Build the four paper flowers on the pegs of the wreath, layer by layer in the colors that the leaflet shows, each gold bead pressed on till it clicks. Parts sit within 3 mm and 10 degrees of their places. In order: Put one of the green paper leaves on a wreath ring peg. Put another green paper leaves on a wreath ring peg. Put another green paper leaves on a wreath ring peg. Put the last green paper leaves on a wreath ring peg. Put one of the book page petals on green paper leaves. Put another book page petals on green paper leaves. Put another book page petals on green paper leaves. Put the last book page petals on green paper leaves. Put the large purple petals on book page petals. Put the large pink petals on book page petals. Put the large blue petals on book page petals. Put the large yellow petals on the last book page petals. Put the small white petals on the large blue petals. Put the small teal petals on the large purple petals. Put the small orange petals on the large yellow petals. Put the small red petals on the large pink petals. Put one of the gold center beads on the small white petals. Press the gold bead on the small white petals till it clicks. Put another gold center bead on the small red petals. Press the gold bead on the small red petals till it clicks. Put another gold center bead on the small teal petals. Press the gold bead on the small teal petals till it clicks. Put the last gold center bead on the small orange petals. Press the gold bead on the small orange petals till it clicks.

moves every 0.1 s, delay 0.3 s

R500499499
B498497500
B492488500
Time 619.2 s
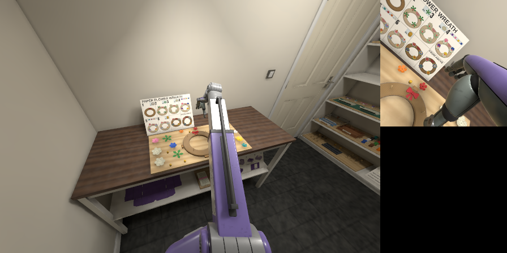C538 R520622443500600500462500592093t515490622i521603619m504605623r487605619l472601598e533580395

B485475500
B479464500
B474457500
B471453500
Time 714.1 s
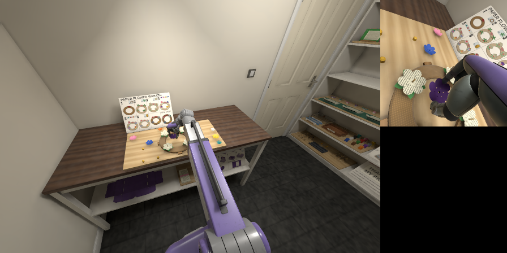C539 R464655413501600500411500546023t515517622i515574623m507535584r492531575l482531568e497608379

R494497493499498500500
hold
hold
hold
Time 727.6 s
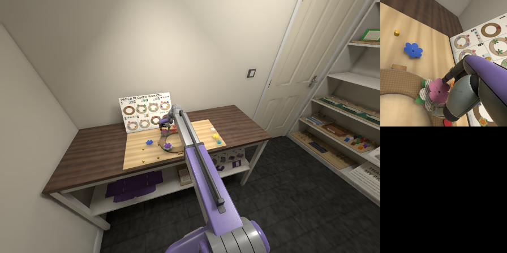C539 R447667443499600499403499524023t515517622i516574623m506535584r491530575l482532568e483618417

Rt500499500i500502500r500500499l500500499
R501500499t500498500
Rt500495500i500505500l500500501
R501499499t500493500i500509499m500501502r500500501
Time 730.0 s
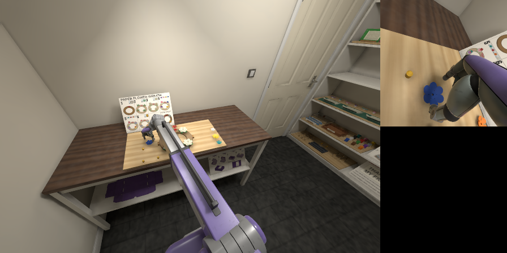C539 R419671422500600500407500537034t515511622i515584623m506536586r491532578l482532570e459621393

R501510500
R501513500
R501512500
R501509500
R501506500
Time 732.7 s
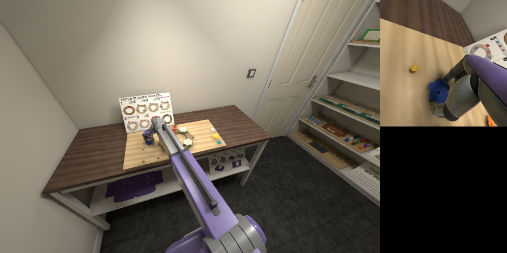C539 R420677422500600500407500537023t515516622i515573623m506535583r491531575l482532568e459627394

R531473515500508501500
R541478520500511500500
R548482523500513500500
R549484523500513500500
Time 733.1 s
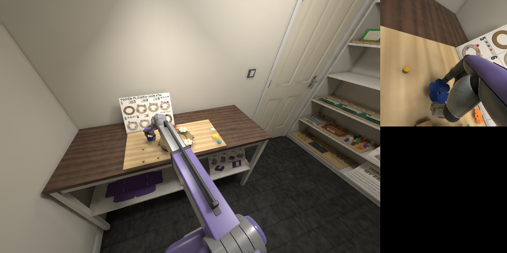C539 R426668426500600500410500543023t514516622i515573623m506535583r491531575l482532568e464619395

R549486524500513500500
R548487524500513500500
R548488524500513499500
R549488524500513499500
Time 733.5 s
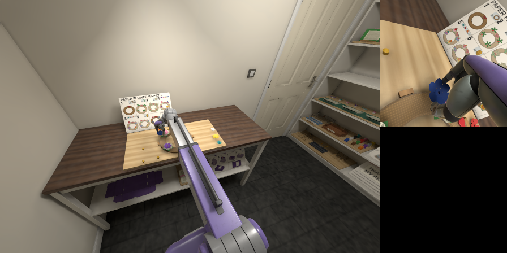C539 R446661435500600500419500559023t514516622i515573623m506535583r491531575l482532568e479613399

R549488524501513499500
R548488523501513500500
R543489520500512500500
R538491518500511500500
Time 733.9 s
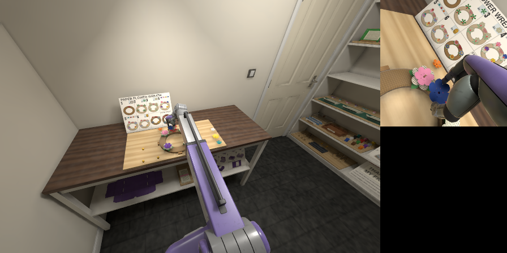C539 R465657446500600500431500573023t514516622i515573623m506535583r491531575l482532568e494609404

R528493513500508499500
R519495508501505499500
R509497504
hold
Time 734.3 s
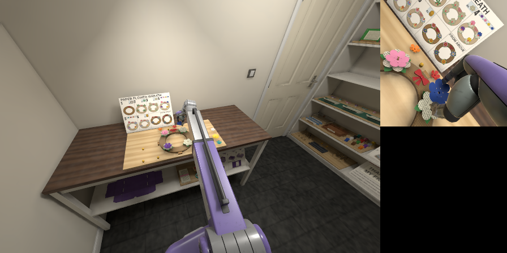C539 R481653453500600499443500582023t514516622i515573623m506535583r491531575l482532568e504606408

hold
hold
hold
hold
R500499498
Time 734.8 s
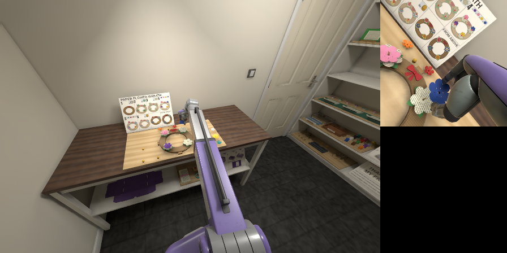C539 R483653454500600500444500583023t514516622i515573623m506535583r491531575l482532568e505606408

hold
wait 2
R501506500500501501500
R501515500499501502500
R501524500499501502500
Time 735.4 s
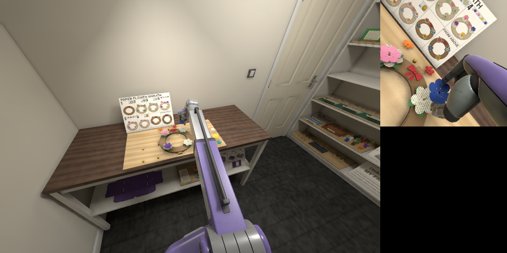C539 R483653454500600500444500583023t514516622i515573623m506535583r491531575l482532568e505606408

R501528500500501502500
R501521499
R501512499
R501505499
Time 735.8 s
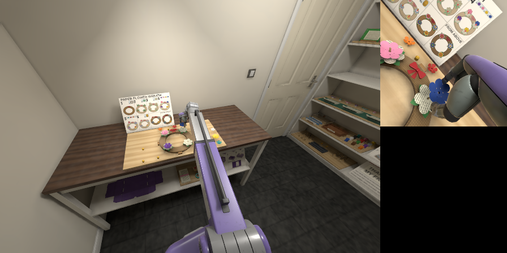C539 R483662454498600499446499584023t514516622i515573623m506535583r491531575l482532568e506614408

R501504499
R501503499
R501503499
hold
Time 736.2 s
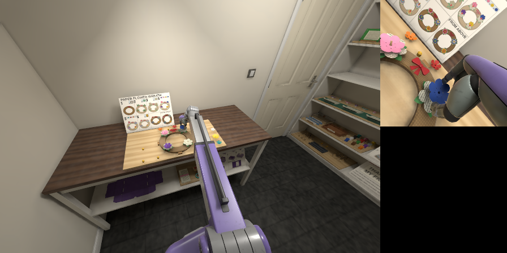C539 R483666454497600500446499584023t514516622i515573623m506535583r491531575l482532568e506617408

hold
hold
R500502500t500501500i500498500
R500505500t499500500i500501500r500500501
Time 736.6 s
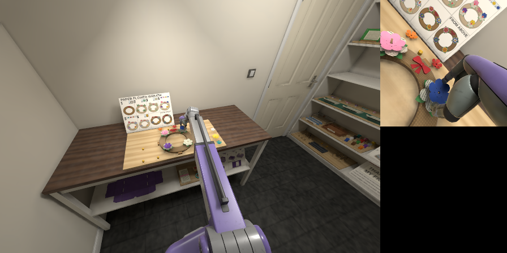C539 R483667454497600500446499584023t514516622i515573623m506535583r491531575l482532568e506618408

R500505499t500499500r500500501
R501503499t500499500i500501500r500500499
Rt500498500i500501500r500500499
Ri500502500
Rt500495500i500506500m500500501r500500501l500500501
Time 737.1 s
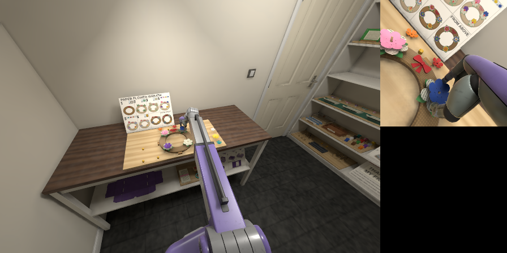C539 R483669454497600500446499584024t514515622i515574623m506535583r492531576l482532568e506620408

Rt501493500i500510499m500501502l500500502
Rt501495500i500508499m500501503
Rt501499500i500504500r500501501l500501502
R501494499t500502500
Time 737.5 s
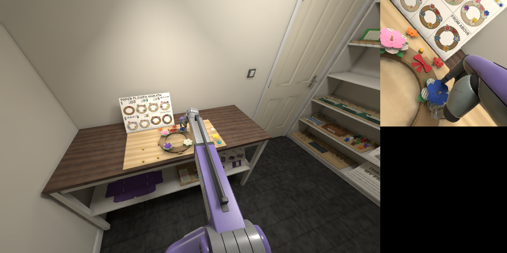C539 R483669454497600500446499584030t514511622i515578623m506535584r492531576l482532568e506620408

R502489499t500503500
R509484497t500503500l500500501
R519483495500499500500
R533489492500498500500
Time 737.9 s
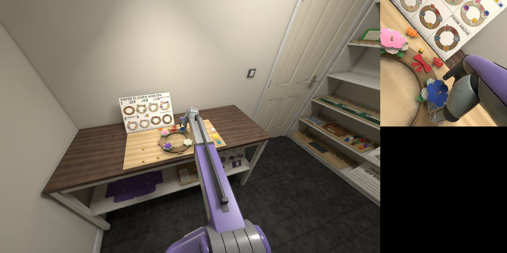C539 R483668454497600500446499584036t515509622i515584623m506536586r492532578l482533570e506619408

R544498490500497499500
R550504489500497499500
R551506488500497499500
R552507488500497500500
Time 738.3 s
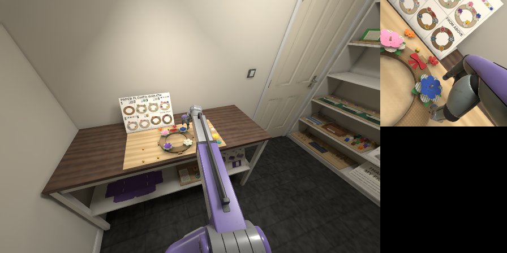C539 R492663452498600500444499583033t515511622i515584623m506536586r492532578l482532570e517615406

R551507488500497500500
R551507489500497499500
R551506489500496499500
R551506489499496499500
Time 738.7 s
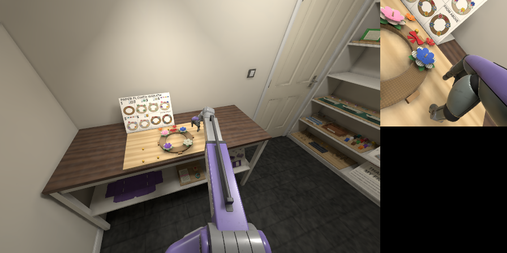C539 R513666447498600500441499581033t515511622i515584623m506536586r492532578l482532570e535618402

R550506489499497499500
R546506489500498499500
R539505490500498499500
R530503493500498499500
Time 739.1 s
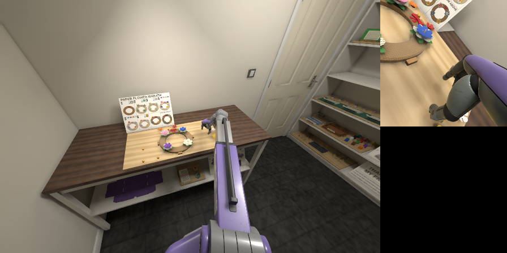C539 R534669443499600500437499577033t515511622i515584623m506536586r492532578l482532570e553620399

R520502496
R510501497
hold
hold
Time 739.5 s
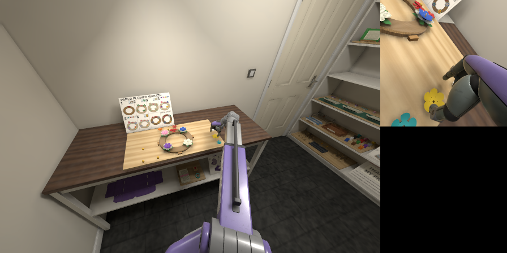C539 R548671440499600500434499576033t515511622i515584623m506536586r492532578l482532570e564622397

R500499500
hold
hold
R499505499
R499511499500499500500
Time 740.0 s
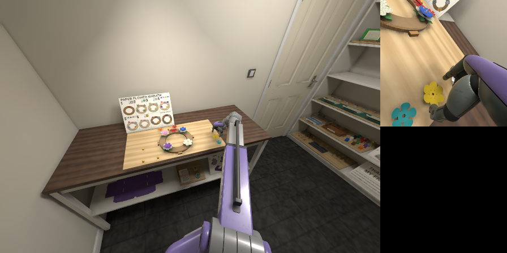C539 R550671439500600500434500576033t515511622i515584623m506536586r492532578l482532570e564622397

R499514499
R500512500
R500509499
R500506499
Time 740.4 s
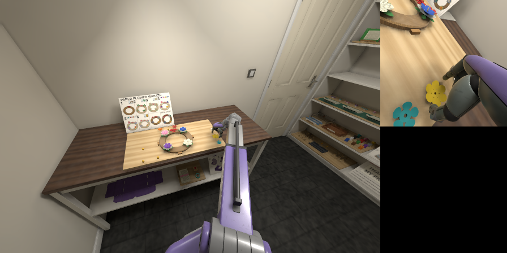C539 R550675439500600500434500575033t515511622i515584623m506536586r492532578l482532570e564625397

R500503499
hold
hold
hold
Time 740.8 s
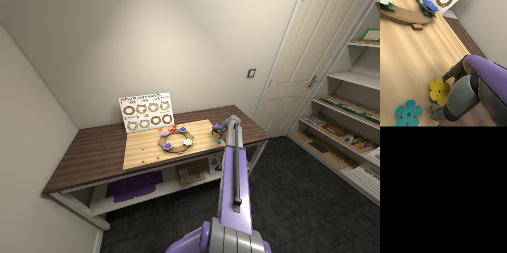C539 R550678439500600500434500575033t515511622i515584623m506536586r492532578l482532570e564628397

Rt500501500i500497500
Rt500503500i500496500
Ri500496500
Rt500503500i500495500
Ri499495500
Rt500502500i499495500
Rt500503500i500495500
Ri500494500
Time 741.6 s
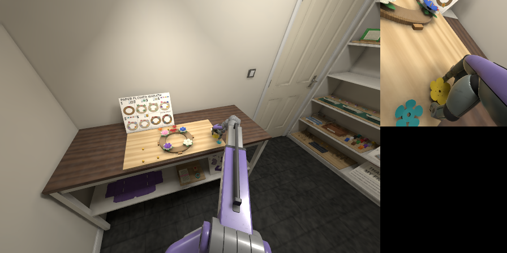C539 R550678439500600500434500575026t515515622i515577623m506536586r492532578l482532570e564628397

Rt500499500i500498500
Rt500500499i500497500m500500499r500499498l501500499
Rt500501500i500498500m500500498
Rt500504500i500496500m500499498r500499497l501500498
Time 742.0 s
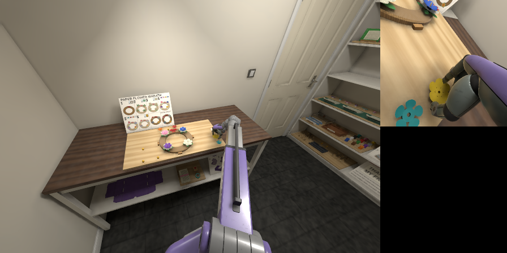C539 R550678439500600500434500575024t515516622i515574623m506536586r492532578l482532570e564628397

Rm500499498
hold
hold
R500493500
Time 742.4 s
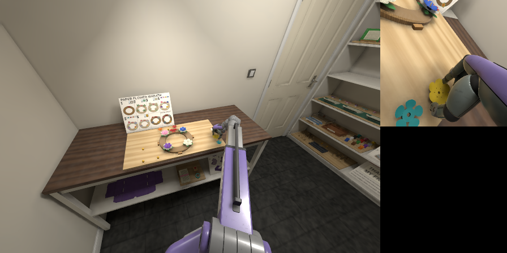C539 R550678439500600500434500575024t515515622i515572623m506535584r492531576l482532568e564628397

R498485499
R490477496
R480474491500499500500
R467476486500497500500
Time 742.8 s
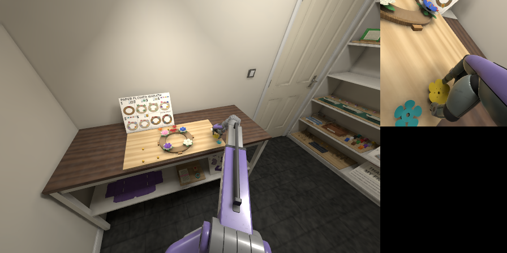C539 R550675439500600500434500575023t515515622i515572623m506535584r492531576l482532568e564625397

R457481483500496500500
R451483481500496500500
R449484480500496500500
R449484480500496501500
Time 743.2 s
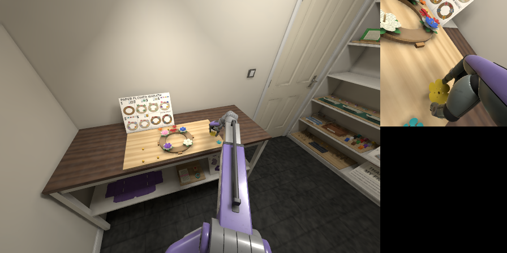C539 R537666435500600500432500573023t515515622i515572623m506535584r492531576l482532568e554618392

R449484480500495501500
R450484480500495501500
R451484480500496500500
R455486482499496500500
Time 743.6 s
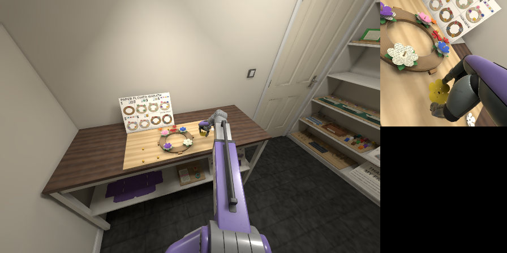C539 R517660427500600500427500569023t515515622i515572623m506535584r492531576l482532568e537613385

R462488485499497501500
R472491489500498501500
R481494492500498501500
R492496496
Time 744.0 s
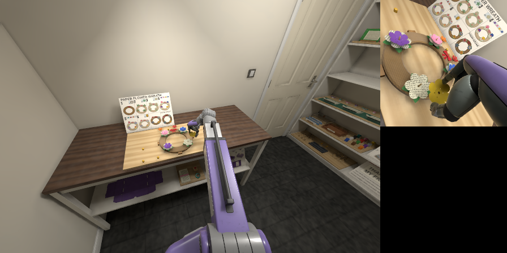C539 R498654420501600500424501565023t515515622i515572623m506535584r492531576l482532568e523608380

hold
hold
hold
hold
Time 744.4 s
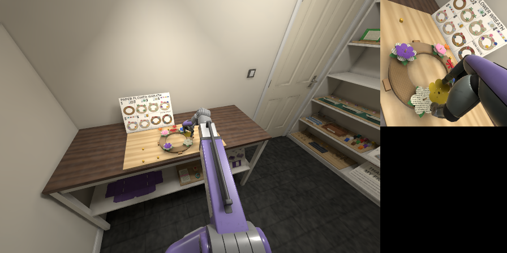C539 R493653418500600500423500563023t515515622i515572623m506535584r492531576l482532568e519607378

hold
R500507500
R500515500499501501500
R500524500498501501500
R501528500498500501500
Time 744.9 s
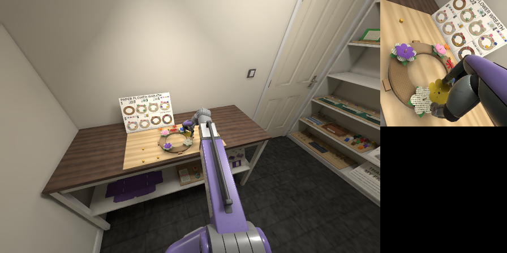C539 R493654418500600500423500563023t515515622i515572623m506535584r492531576l482532568e519608379

R501522500
R501512500
R500506499
R500504500
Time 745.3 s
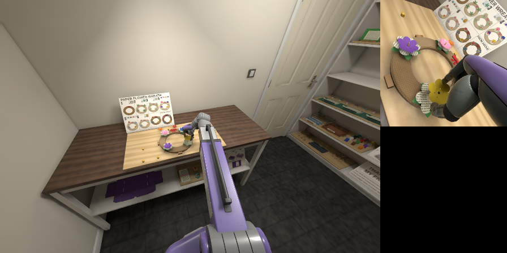C539 R493664418499600497423501564023t515515622i515572623m506535584r492531576l482532568e520616380

R500503500
R501503500
hold
hold
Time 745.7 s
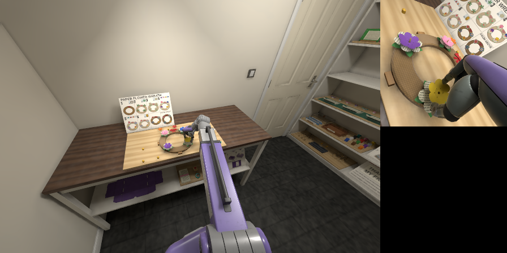C539 R493666418499600497423501564023t515515622i515572623m506535584r492531576l482532568e519618380

R500499499
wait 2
R501503499t500502500i500499500
R501506499t499500500i499500500
R500506500t500499500i500501500
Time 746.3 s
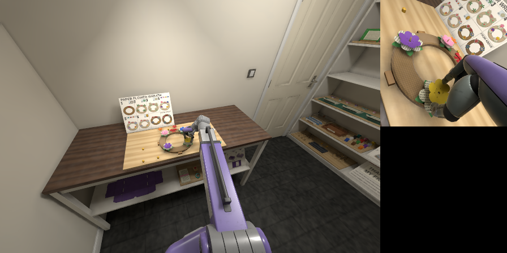C539 R493667418499600497423501564023t515515622i515572623m506535584r492531576l482532568e519618380

R500503500t500499500
Rt500499500i500501500
Rt500498500i500502500
Rt500495500i500506500r500500501
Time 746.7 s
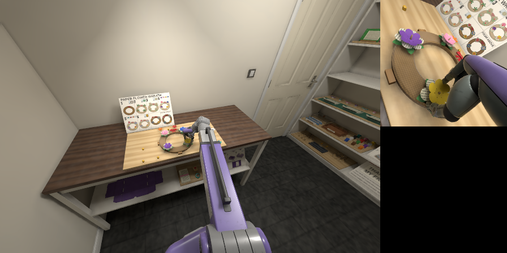C539 R493669418499600497423501564025t514514622i515573623m506535584r492531576l482532568e519620380

Rt500493500i500510500m500501502l500500501
Ri500510500r500500502l500500502
Rt500501500i500506500m500501503l500500503
R501495500t500508500i500499500
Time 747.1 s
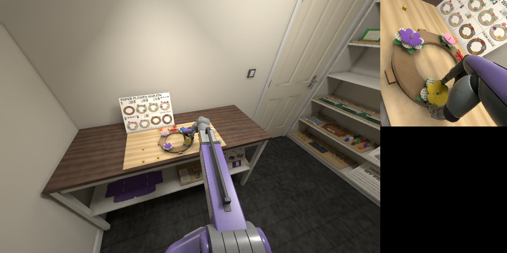C539 R493669418499600497423501564032t514509622i515578623m506535584r492531576l482532568e519620380

R501489500t501512500i500494500
R507485505500501500500t501506499
R516484512500502500500t501510498i501491500m500499498r500500498l501500499
R527489521500503500500t500495500i500501500m500501500r500501500l500501500
